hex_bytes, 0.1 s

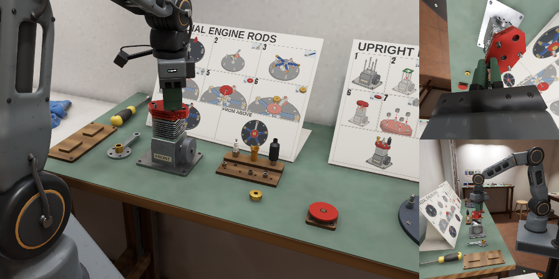R -73 327 761, 1 100 0, -15 1 99, 9. Base. Camera 488, 1 48 88, 100 -2 0

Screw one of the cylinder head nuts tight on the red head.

80080180080E7FBACDF07800800800
